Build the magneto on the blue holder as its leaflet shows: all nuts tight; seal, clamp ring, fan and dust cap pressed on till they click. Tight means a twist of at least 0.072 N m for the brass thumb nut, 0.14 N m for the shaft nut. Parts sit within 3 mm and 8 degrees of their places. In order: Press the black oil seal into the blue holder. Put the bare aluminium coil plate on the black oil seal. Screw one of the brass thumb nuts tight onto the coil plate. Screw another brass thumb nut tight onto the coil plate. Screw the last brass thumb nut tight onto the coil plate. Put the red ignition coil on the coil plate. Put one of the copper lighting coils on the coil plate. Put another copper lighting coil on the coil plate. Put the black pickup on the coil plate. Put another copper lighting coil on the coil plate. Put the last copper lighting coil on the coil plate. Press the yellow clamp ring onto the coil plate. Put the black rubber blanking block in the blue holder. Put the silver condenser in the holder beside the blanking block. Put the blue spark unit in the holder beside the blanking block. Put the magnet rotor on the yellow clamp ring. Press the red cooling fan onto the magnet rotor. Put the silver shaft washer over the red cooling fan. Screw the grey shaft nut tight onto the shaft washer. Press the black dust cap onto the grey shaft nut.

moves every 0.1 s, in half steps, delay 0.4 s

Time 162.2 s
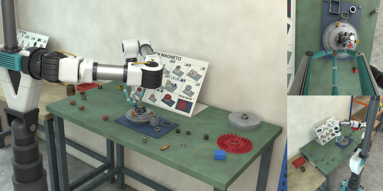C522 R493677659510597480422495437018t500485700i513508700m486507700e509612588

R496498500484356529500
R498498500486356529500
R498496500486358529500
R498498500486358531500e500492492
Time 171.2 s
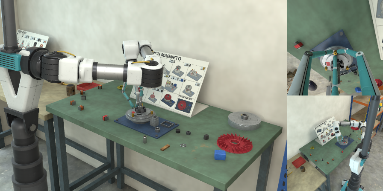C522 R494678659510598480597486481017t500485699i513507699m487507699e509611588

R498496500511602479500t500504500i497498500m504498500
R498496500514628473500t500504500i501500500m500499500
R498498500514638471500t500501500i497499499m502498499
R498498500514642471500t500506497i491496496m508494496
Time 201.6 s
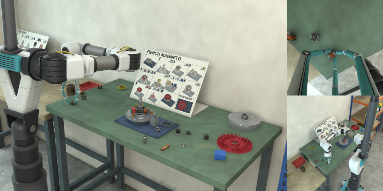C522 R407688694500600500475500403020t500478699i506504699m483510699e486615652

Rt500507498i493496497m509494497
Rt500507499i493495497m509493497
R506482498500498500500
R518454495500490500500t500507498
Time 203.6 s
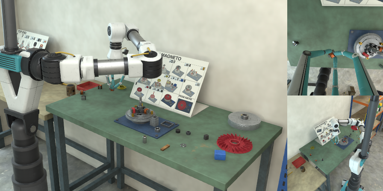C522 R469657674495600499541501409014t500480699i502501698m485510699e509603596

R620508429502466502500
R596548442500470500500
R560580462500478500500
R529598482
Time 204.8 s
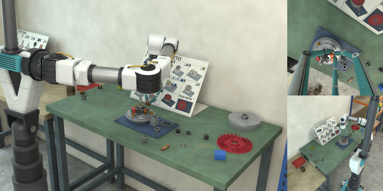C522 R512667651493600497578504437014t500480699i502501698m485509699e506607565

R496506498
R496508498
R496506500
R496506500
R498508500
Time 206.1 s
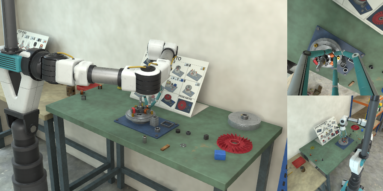C522 R512674651493600497578504437014t500480699i502501698m485509699e506609564

hold
Rt500505499i496498499m506495498
R498498500t500501500i500500501m500500501
R500496500t500499500i501501500m499500500
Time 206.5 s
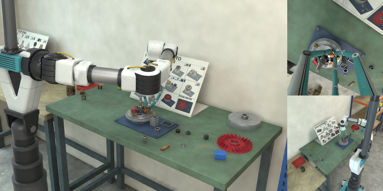C522 R512674651493600498578504437013t500480699i502501698m485509699e506609564

R500494500t500498500i501501500m499501500
R502492500t500498500i502501500m499501500
R502488502t500497500i503501500m498501500
R502484502t500493500i511506500m493503500e502490504
R500474502i516509500m494503500
R498446500t500497500i516509501m497501500
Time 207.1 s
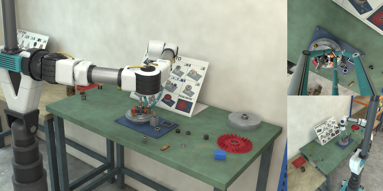C522 R513674651493600497578504437018t500478699i503502699m483511699e506609565

R494416500t500501500
R479398511500498498500t500503500
R456400525
R423426547500496498500
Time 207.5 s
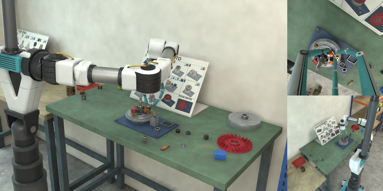C522 R513671651493600497578504437036t500471699i515509699m477514699e506607565

R394458564
R373492575500496498500
R367512580500496498500
R367526580500496498500e507502591
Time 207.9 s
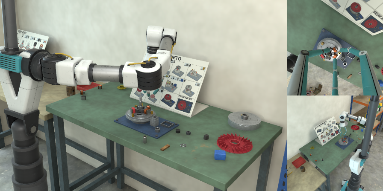C522 R508654655494600498578504438039t500474699i522513700m478513699e507604571

R369534578502496498500
R369536578502496498500
R369538578502496498500
R369540578502496498500
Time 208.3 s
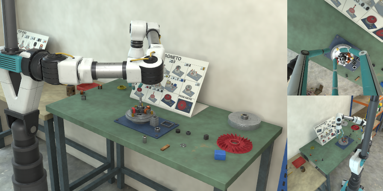C522 R487655668495600498580502440039t500474699i522513700m478513699e509604586

R369540578502496498500
R369542576502494498500e469512620
R371544578502494498500
R371546578502496498500
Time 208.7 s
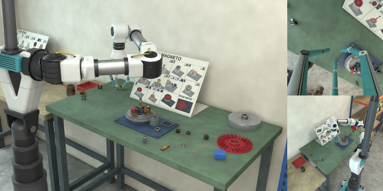C522 R468661680497600498581501442039t500474699i522513700m478513699e509604601

R373548577502496498500
R373548577504496498500
R377552573504496498500
R396554562
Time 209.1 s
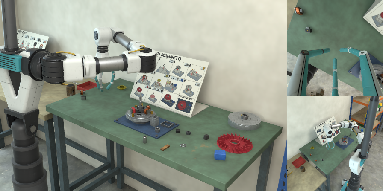C522 R446668693498600498583501444039t500474699i522513700m478513699e503607624

R419554547502496498500
R452540527
hold
hold
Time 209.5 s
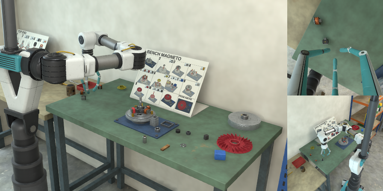C522 R425677707500600499584500446039t500474699i522513700m478513699e491610645

hold
hold
hold
R494506498t500504500i496497500m504498500
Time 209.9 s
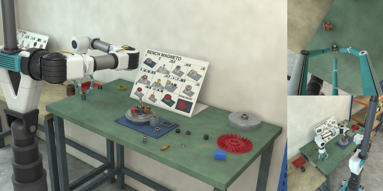C522 R417684712500600500585500447039t500474699i522513700m478513699e484614654

R494516496500502500500
R494522496t500504500i496497500
R496522498t500504500i496498500m504498500
R496514500t500504500i496498500
Rt500500501i500501500m503498500
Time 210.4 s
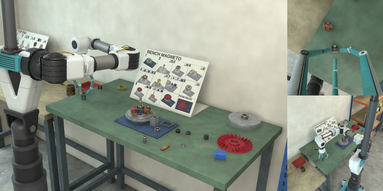C522 R417684711500600500585500447034t500476699i520512700m479512699e484615654

Rt500499500m503498500
Ri501499500m503498501
Ri500499500m503498501
Rm504498500
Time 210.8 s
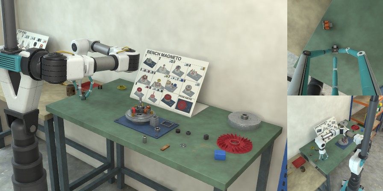C522 R417688711500600500584500446026t500480700i517510700m484510699e484616654

Rm505497500
Rm505497500
Rm505497500
Rm505497500
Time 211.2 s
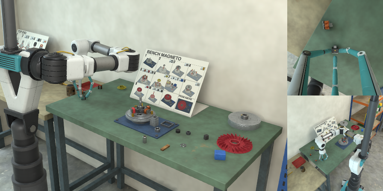C522 R417688711500600500584500446026t500478700i518511700m487508700e484617654

Rm505497500
Rt500503499i496497498m503498498
Rt500507498i490494497m507496496
Rt500510497i487492496m509495495
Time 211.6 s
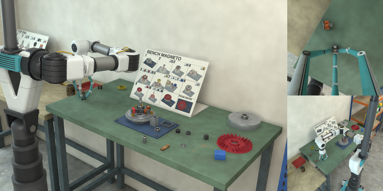C522 R417688711500600500584500446021t500478700i518511700m492504700e484617654

Rt500507498i491494497m507496497
R498498498t500507498
R504482492
R513454483502500500500i492493497
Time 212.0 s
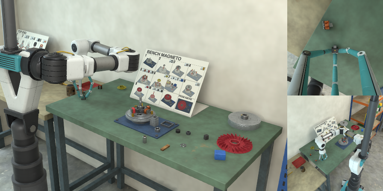C522 R417688711500600500584500446015t500480699i516510699m497501698e484617654

R534430464502502500500
R562422438
R585426415502504500500
R598432402502504500500
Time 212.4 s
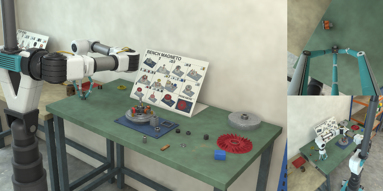C522 R417687710500600500584500446014t500480699i515510699m497501698e485615653

R602438396502504498500t500508498i491492497m508496497e574468362
R603440394500504498500t500510497i489491496m509495496e565470356
R603442394500504498500i488491495e555470347
R605444394500506500500m509495496
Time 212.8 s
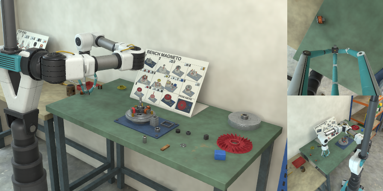C522 R428674700500600502584501445014t500480699i515510699m497501698e496610638

R605446394502506500500
R605448394i488490495
R605450394502504498500
R605450394500504498500
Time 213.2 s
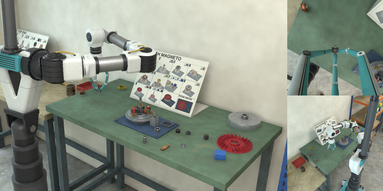C522 R444666685500600503582502443014t500480699i515510699m498501698e505605619

R607452394502506498500
R607454392
R607466392502504498500
R607480390500504498500
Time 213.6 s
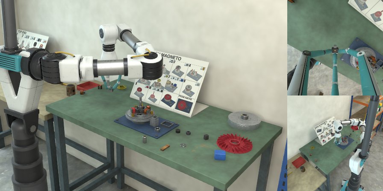C522 R463657667500600505581503441014t500480699i515510699m498501698e509603590

R596512402500504500500
R577550422
R549582451500502498500
R524598475
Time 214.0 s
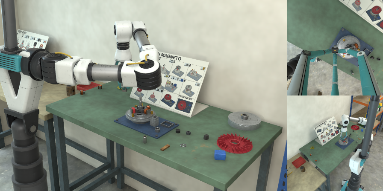C522 R484649646501600507579504439014t500480699i515510699m498501698e503603556

R505582490
R498548498
R496518500
hold
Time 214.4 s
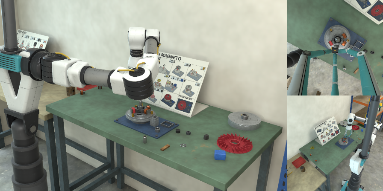C522 R497659634501600507578504437014t500480699i515510699m498501698e496604541

hold
hold
R500502502500498500500
R502506502500496500500i489489495m508496497
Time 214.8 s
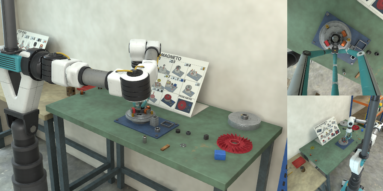C522 R498667633501600507578503437014t500480699i515510699m498501698e496604540

R502508502
R500508500
R498508500
R496510500
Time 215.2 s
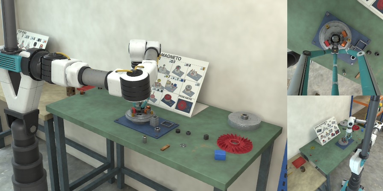C522 R498668633501600507578504438014t500480699i515510699m498501698e496604540

R496518500
R498526500
R498524500
R498516500
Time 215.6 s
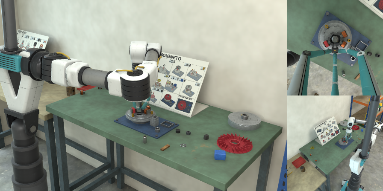C522 R498670634501600507579504439014t500480699i515509699m498501698e496604540

R496506500
hold
hold
Rt500505499i494494498m504498499
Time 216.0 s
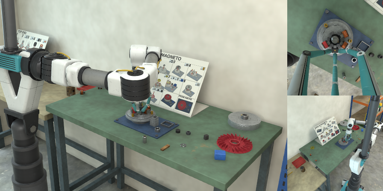C522 R498674634501600507579504439014t500480699i515509699m498501698e495605540

R496498498t500499500i499500500m500500501e498506494
R496496498i501500500m499500500
R496494496t500498500i501501500m498501500
R496492496t500498500i502501500m498501499
R496488494t500498500i502501500m497502500
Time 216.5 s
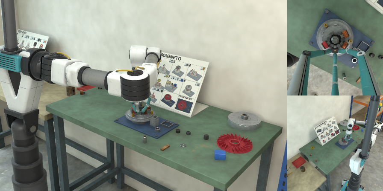C522 R498674634501600508579504439014t500480699i516510699m498501698e495605540

R496482496t500493500i506503500m489506500
R496474496t500494500i505502500m485509501
R496446498t500497501i503501500m485509501
R494418502t500502501
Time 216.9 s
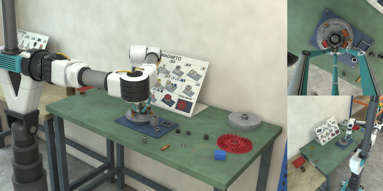C522 R498674633501600507579504439019t500477699i518511699m496502698e495605539

R487398521500504500500
R475400547500508502500
R457426584498514502500e552496601
R443456615498518502500e558492634
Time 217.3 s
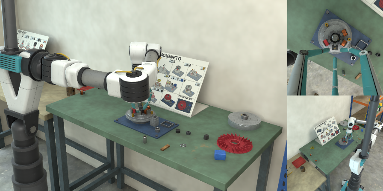C522 R498668632501600508579504439039t500472699i523513699m480511699e495605539

R432486634498520502500e553492651
R429504640498522500500m499500500e543494655
R429514640498522500500e528494660
R429520640498524500500
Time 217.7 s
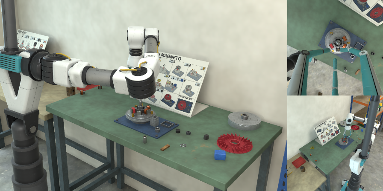C522 R494653641501600507576504435039t500474700i523513699m478513699e500605548

R427526640500526502500
R428530638500528502500
R430530638500530502500
R430530638500530502500e473506647
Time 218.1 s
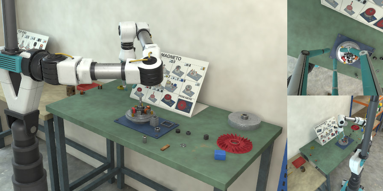C522 R481654668501600505565503424039t500474700i523513699m477513699e509603584

R430532638500530500500
R432532638500530500500
R432532638500530500500
R430532636500530500500
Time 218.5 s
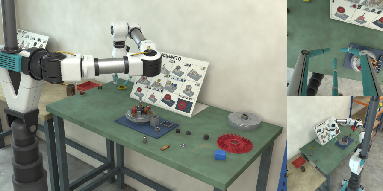C522 R471659689500600504553503415039t500474700i523513699m477513699e508604605

R430536636500528500500
R432538636500528500500
R432538636500526500500
R432538636502524500500
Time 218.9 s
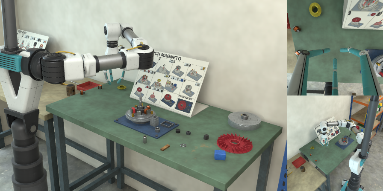C522 R458666716500600502535502406039t500474700i523513699m477513699e497605636

R432538636502522500500
R434542630502522498500
R443548611502520498500
R457550586502518498500
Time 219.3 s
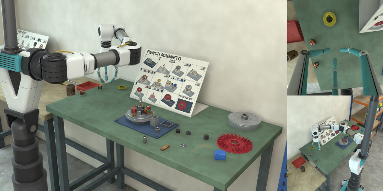C522 R448672736500600500521500402039t500474700i523513699m477513699e486607652

R475534549502512500500
R489516521
hold
hold
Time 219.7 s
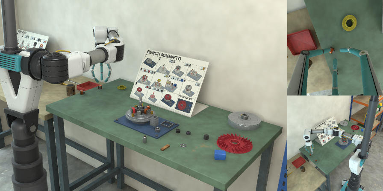C522 R437680758500600499509499400039t500474700i523513699m477513699e465609671

hold
R498498500
hold
hold
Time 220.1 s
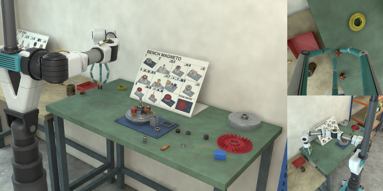C522 R435683762499600500505500400039t500474700i523513699m477513699e457611675

R494508498500500498500t500506500i496498500m505498500
R494518496500498498500
R492524496t500506500i496498500
R496522498t500506500i496498500m504497500
R496514498t500506500i496498500m504497500
Rt500506500i496498500m500499500
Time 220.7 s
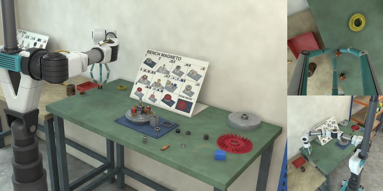C522 R435684762500600500505500400034t500477700i521512699m479512699e457612675

Rt500506500i500501500m500501500
R498500500t500506500i500501500
Rt500506500i501501500
Rt500506500
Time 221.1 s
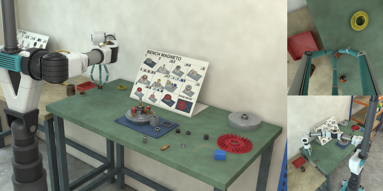C522 R435688762500600500506500400025t500484700i518510699m482509700e457613675

Rt500506500
Rt500503498i495497498m505497498
Rt500505497i490494497m511494497
Rt500506496i487493495m513493495
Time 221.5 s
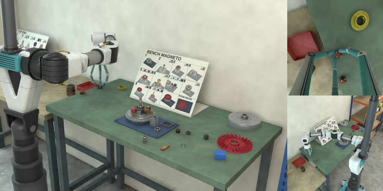C522 R435688762500600500506500400021t500492700i518511700m482510700e457613675

Rt500504498i490496497m510496497
Rt500504498
Rm510496497
Ri490496497
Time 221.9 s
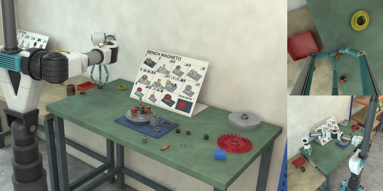C522 R435688762500600500506500400015t500496698i517509699m483509699e457613675

Ri489496497
Rt500505499m511496497
R502482492
R509456481500502500500t500505498i488495496
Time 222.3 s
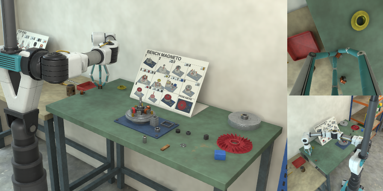C522 R435688762500600500506500400014t500497698i517509699m484508699e457613675

R525436455498504500500m512495496
R545430425498504500500t500505498
R564436398498506500500m513495496
R575442382498506502500t500506498i487494496m514494495
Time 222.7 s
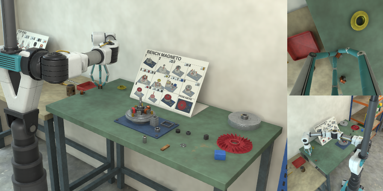C522 R436686761500600500506500400014t500497698i517509699m483508699e459612674

R578448376496506502500i486494496
R576452374496508502500
R576454374494508500500
R576454376494508500500
